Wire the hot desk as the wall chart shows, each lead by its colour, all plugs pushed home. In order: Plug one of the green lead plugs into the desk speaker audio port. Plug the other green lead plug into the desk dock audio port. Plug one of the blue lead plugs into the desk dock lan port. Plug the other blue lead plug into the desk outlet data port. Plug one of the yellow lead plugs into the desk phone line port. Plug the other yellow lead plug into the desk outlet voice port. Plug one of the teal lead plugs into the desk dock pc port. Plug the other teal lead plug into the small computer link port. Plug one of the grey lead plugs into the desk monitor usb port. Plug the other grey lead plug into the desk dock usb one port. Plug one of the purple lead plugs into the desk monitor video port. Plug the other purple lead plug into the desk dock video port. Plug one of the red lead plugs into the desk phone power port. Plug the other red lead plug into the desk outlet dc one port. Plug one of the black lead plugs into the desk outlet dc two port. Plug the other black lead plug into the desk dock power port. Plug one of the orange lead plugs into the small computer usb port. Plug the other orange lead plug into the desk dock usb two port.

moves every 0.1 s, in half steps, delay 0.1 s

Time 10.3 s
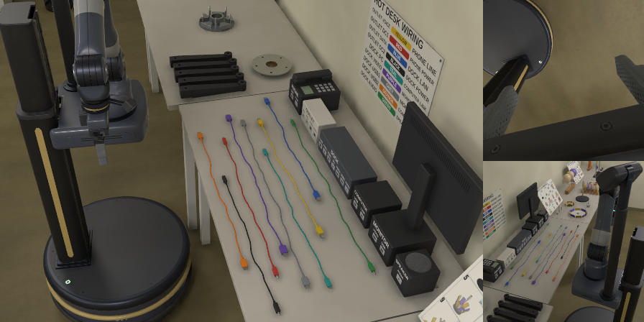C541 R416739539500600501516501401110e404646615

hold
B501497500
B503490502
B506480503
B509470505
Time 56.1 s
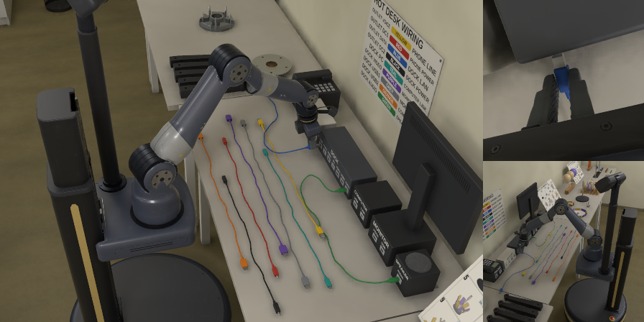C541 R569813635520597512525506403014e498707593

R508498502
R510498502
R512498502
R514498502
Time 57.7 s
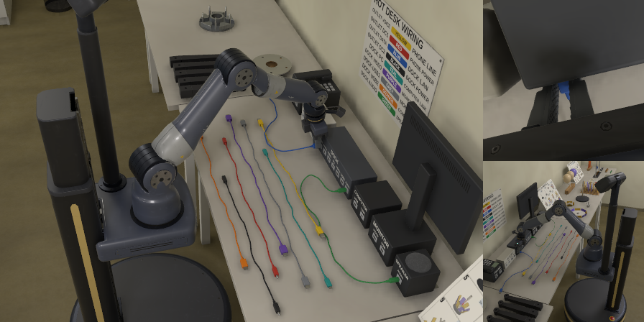C541 R574812636516598512525508403014e501711594

hold
R500500498
R496500498
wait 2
R496500498500500500510
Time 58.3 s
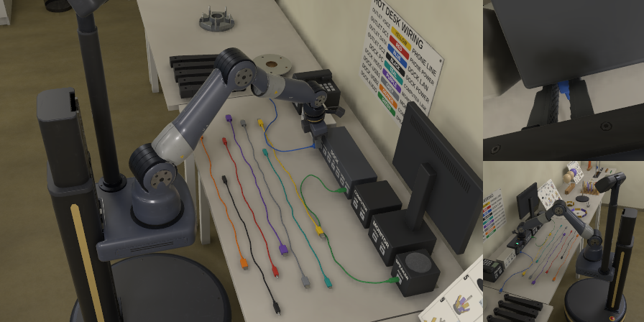C541 R574813636517598513525508403014e501710594

R496500498500500500507
hold
hold
R498496498
R490490496
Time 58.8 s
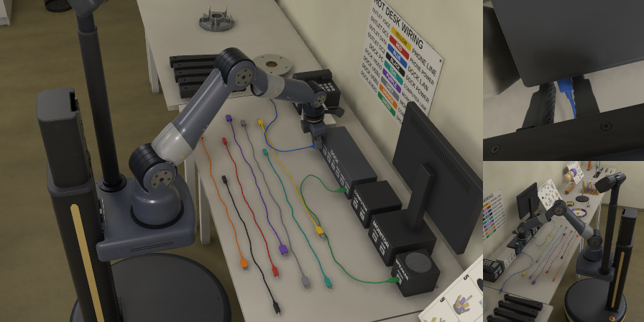C541 R573813636516598513525508403021e501710594

R480480492
R466466489
R458456487
R462462489
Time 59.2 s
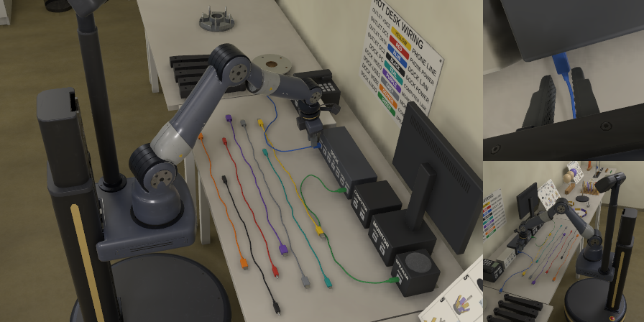C541 R568808635517598513525508403021e497706592

R474474492
R486486496
hold
hold
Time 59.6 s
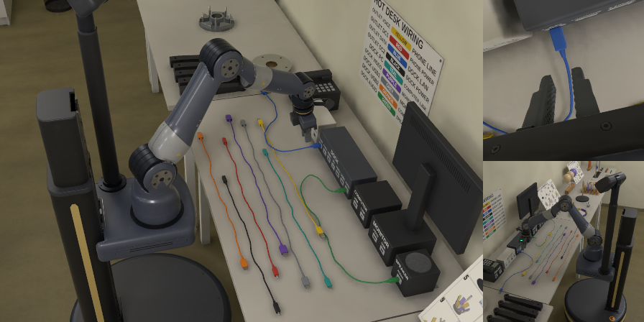C541 R563803634517598513525508403021e492701589

hold
B499504500
B498515501
B497527501
B497529501
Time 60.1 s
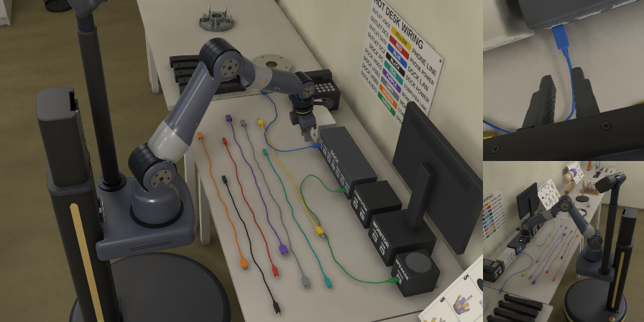C541 R562803636516598513525508404021e491701592

B498520500
hold
hold
hold
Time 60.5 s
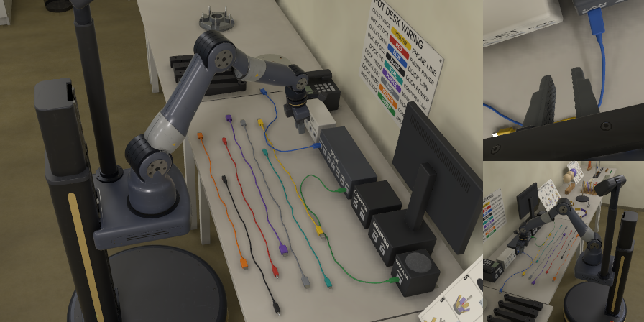C541 R559803645517598512525508404021e487701600

hold
hold
hold
hold
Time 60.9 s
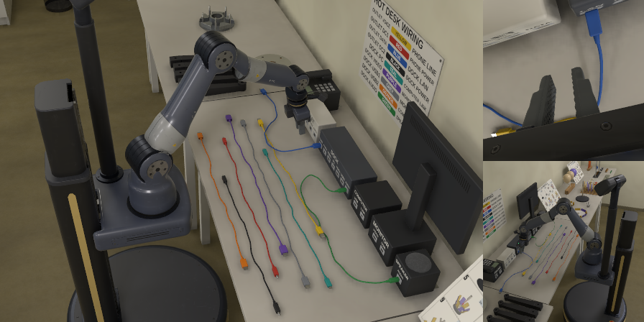C541 R559803644516598513525508404021e488701600

R496498504500492498500
R492498516500482498500
R485500540500468496500
R477502562500454494500
R469502581500446494500
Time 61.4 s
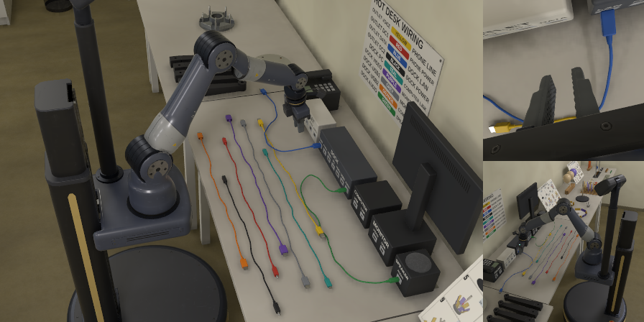C541 R558803649516598515538508408021e487701602

R466502591502446494500
R464500595502446494500
R464498595502444494500
R464500595504442496500
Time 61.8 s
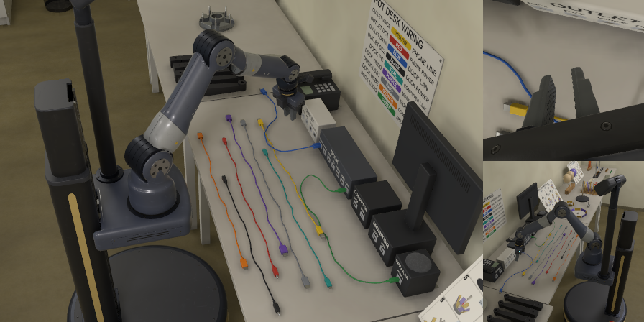C541 R551804668513597521572505430021e486705609

R466500593506444496500
R466498595506444496500
R464498597506444496500
R464500595506444496500
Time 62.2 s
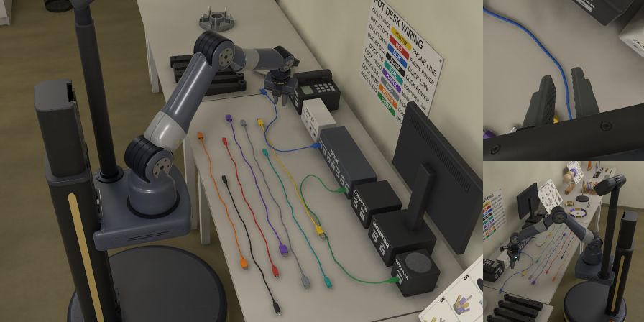C541 R543804689506596528594504467021e486711619

R464502593506444496500
R464504593506444496500
R466506591506446498500
R471512577506450500500
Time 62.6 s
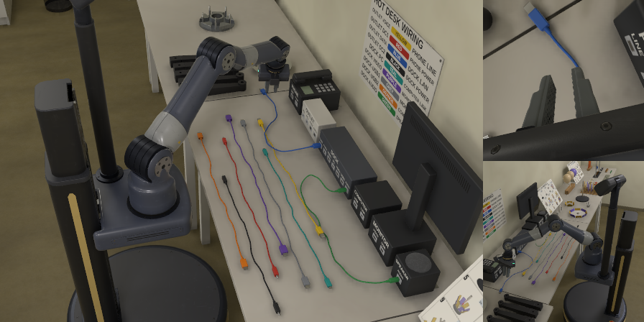C541 R536805710495595532600502510021e487722630

R477520560508454500500
R485520534506466500500
R494516514504480500500
R500506502
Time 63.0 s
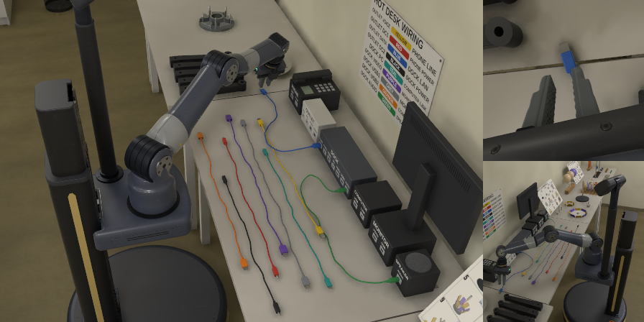C541 R531809724485593532591501542021e490738638

R500502498
hold
hold
hold
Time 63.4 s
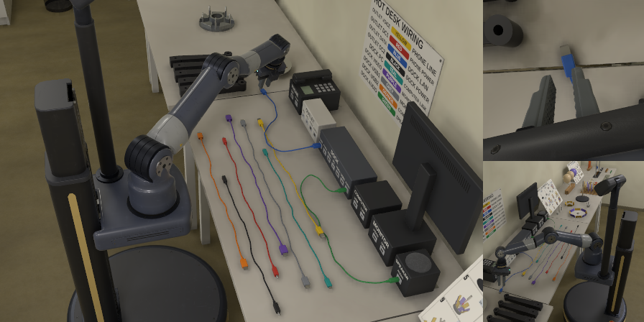C541 R531810724484593532589500545021e490740639

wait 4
R502508502
R506520506500500498500
R504528508
R500528510
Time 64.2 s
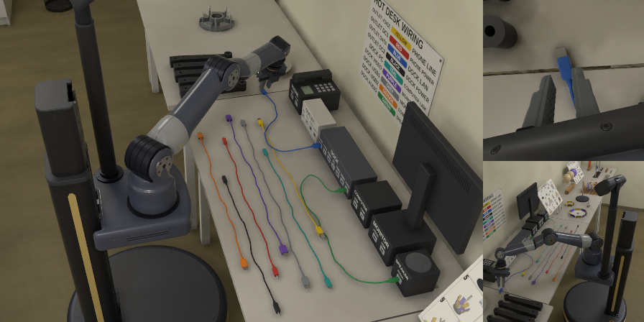C541 R532813726484593532590500545021e491742640

R498524508
R496516504
R496506500500500500500
hold
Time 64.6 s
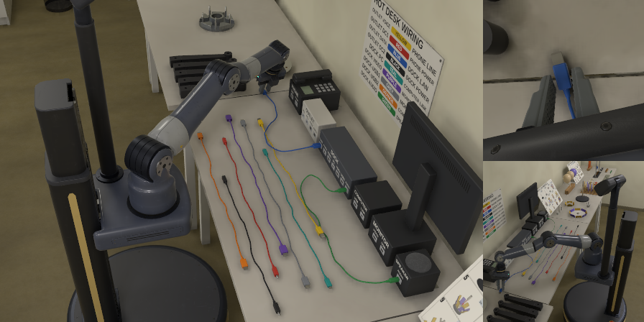C541 R532818727484593532590500545021e491747641

hold
hold
R500498498500500500479
hold
hold
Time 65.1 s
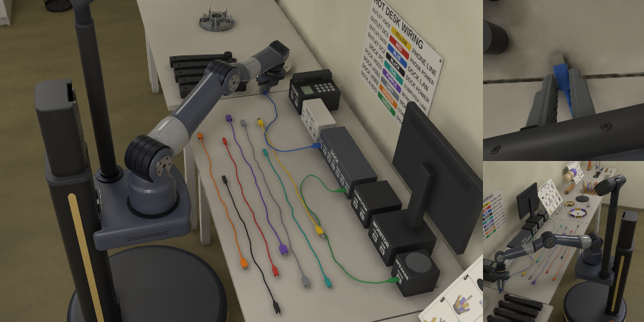C541 R532818727484593532590500545015e491748642

hold
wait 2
R498488498500502500500
R498476498500504500500
R500458494500510500500
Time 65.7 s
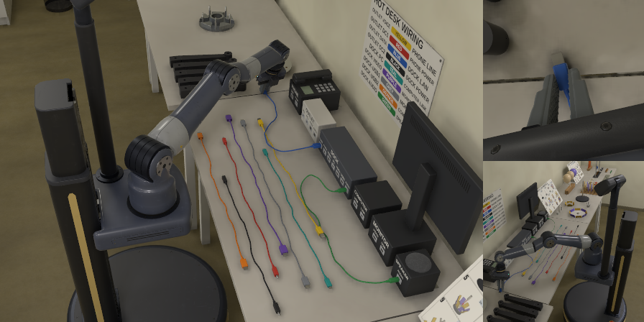C541 R532817727484593532590500544014e491747641

R504448486500516500500
R511450468500526500500
R519462446500536500500
R529472421500546500500
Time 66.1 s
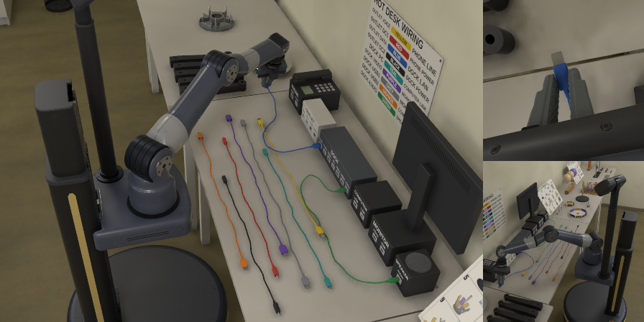C541 R533808723490593534596500529014e489737638

R532482407500552500500
R534490403500556500500
R532492401500556500500
R530496403500554500500
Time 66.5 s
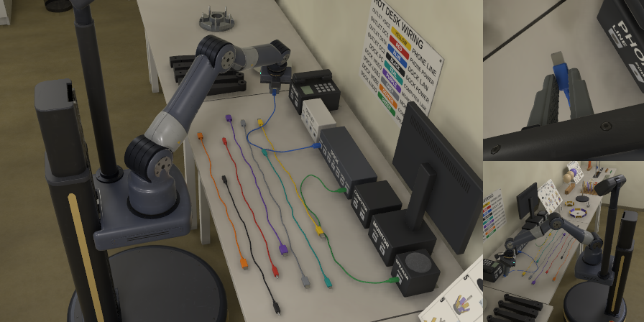C541 R541804703504593536599500489014e487718626

R530498403500556500500
R532498401500556500500
R532498401500556500500
R532498401500556500500
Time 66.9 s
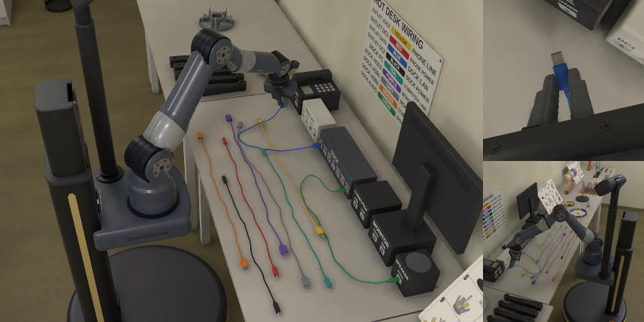C541 R548804682518593532587500450014e484707615

R532500403498556500500
R538504405498556500500
R542506407500554500500
R541510417500550500500
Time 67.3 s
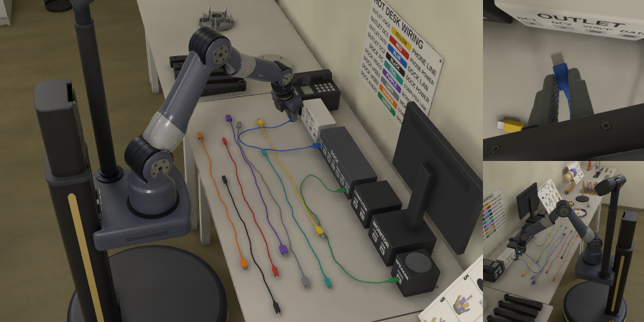C541 R556805662530593521558500419014e483702607

R537514433500546498500
R527524456500536498500
R518528478500526500500
R510524492500516500500
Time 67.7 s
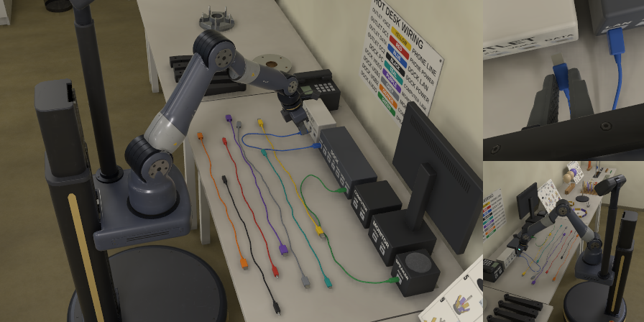C541 R563809649535593511531500405014e486702604

R504514498500508500500
R502506500
hold
R498498498
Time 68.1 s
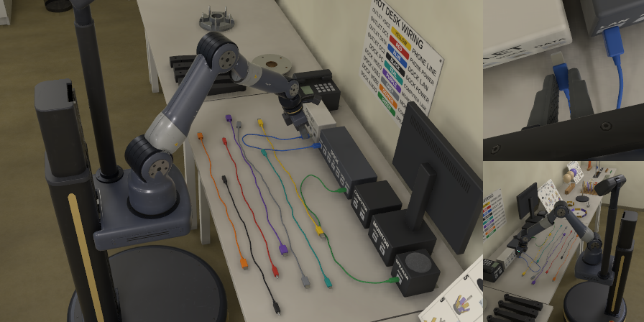C541 R564813649535593509525500403014e489705606

hold
hold
R502498500500502498500
R504498500
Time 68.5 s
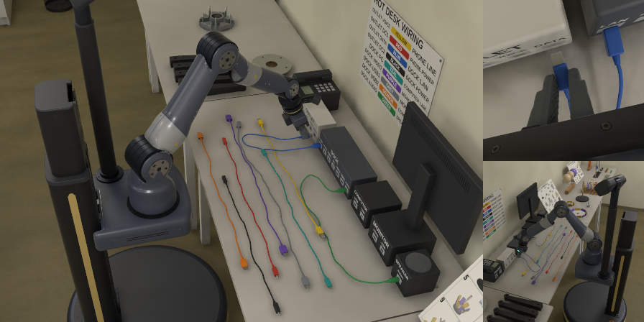C541 R564812649536593509525500403014e489705606

R504498500502500498500
R506498498502500496500
R508498500
R508498502
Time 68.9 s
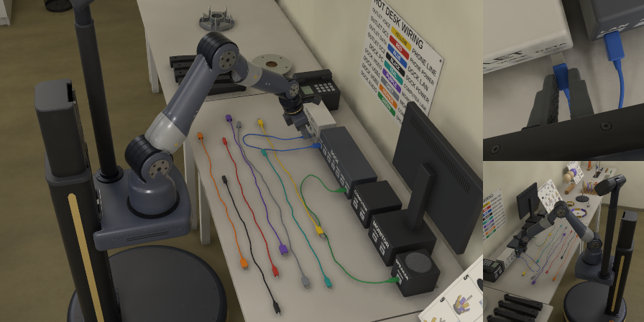C541 R565812649538592510524500403014e489705606

R510498502
R510498500
R512498500
R514498502
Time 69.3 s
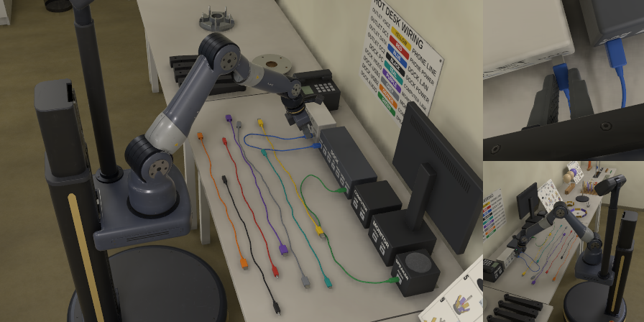C541 R567812650537592509525500403014e490706606

R514498502
R516498502
R520498504
R522498504
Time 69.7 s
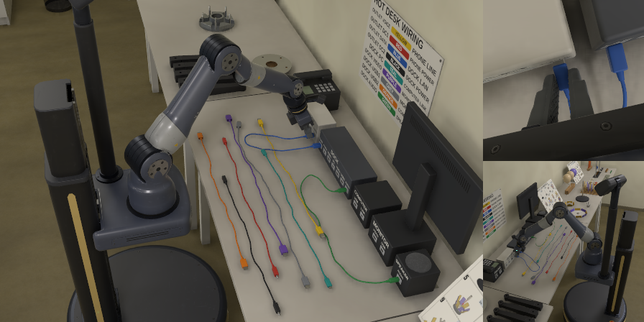C541 R568812650536593509525500403014e491707607

R520498504
R524498504
R528498505
R502500498502500496500
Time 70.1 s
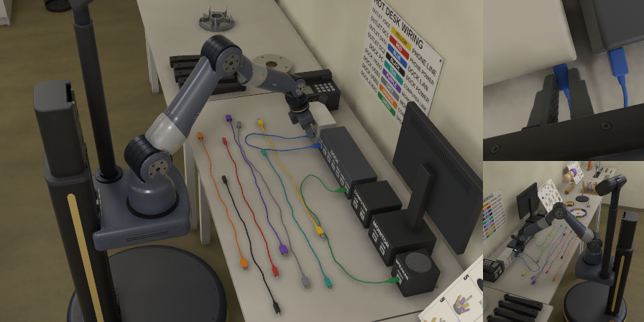C541 R569812650535593509525500403014e492708607

hold
hold
hold
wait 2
R502498498500502496500
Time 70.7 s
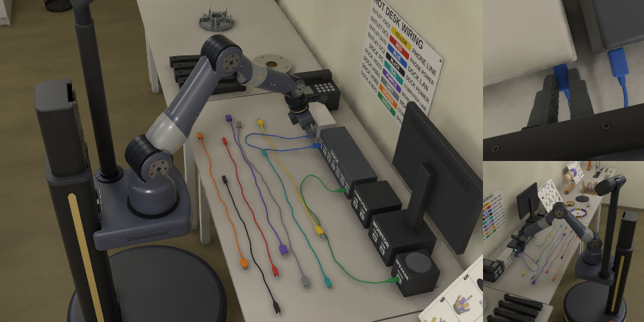C541 R569812650536593509525500403014e492707607

R498498496
hold
R498498496500500498500
hold
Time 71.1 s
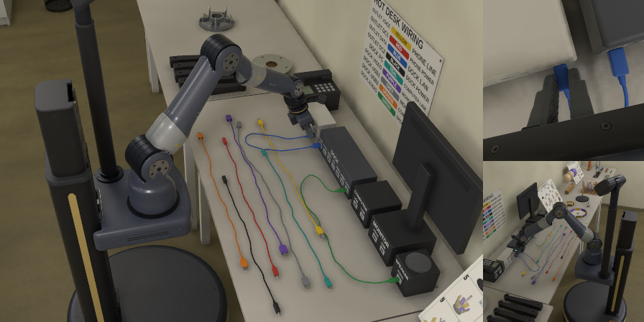C541 R569813650537592509524500403014e491707607

hold
R498496496500500500510
R498496496500500500507
hold
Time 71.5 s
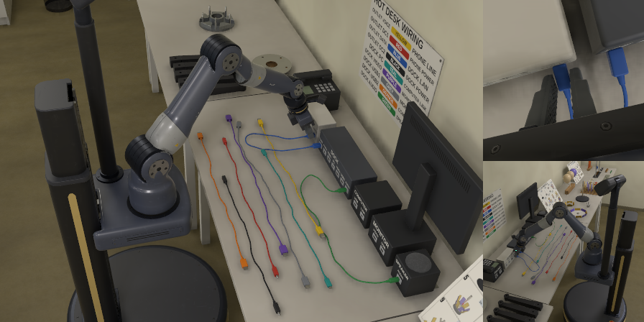C541 R569812650538592510524500403021e491707607

hold
R494494498500498500500
R486484498500494500500
R474474500500486500500
R460468505500472502500
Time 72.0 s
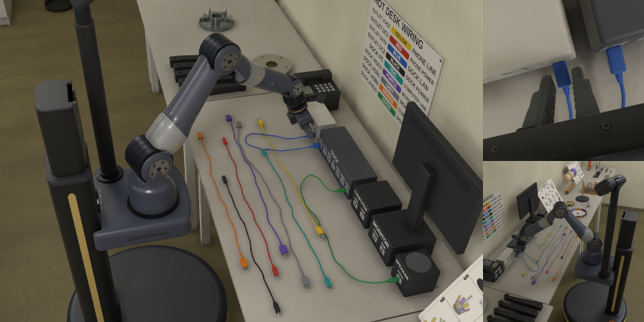C541 R568811650538592510526500404021e490706606

R448468513498458502500
R442476523498448502500
R443486531498442502500
R443492533498440504500
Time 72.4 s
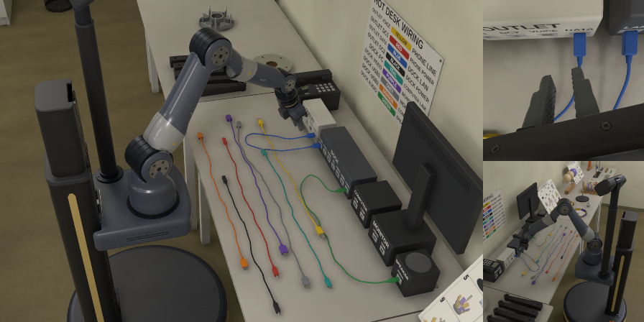C541 R558805653532593519553499415021e483700603

R441496533498440504500
R441498533498440502500
R443498533498440502500
R443498533496440502500
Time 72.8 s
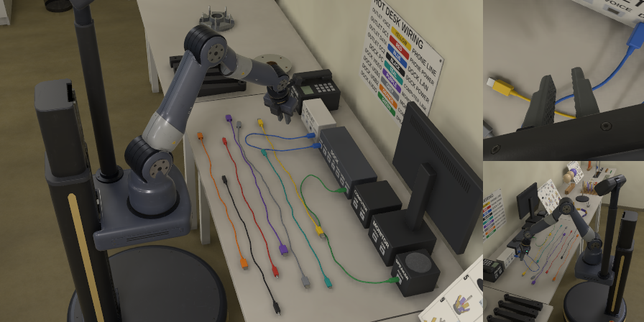C541 R545804661519594530585500447021e480698603

R441502533496440500500
R443506531498440500500
R447512529498444500500
R456518525498448500500
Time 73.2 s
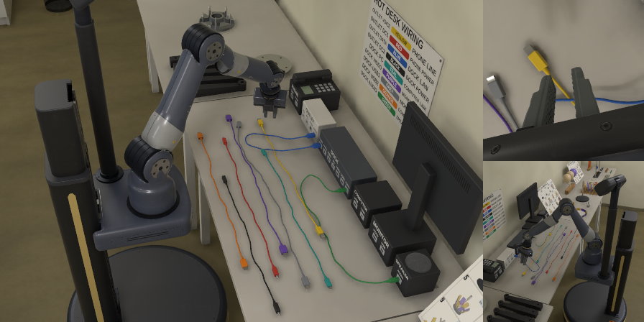C541 R532805668504595532599500489021e479698605

R468522517498458500500
R484520506498474500500
R494512500500486500500
R498504498
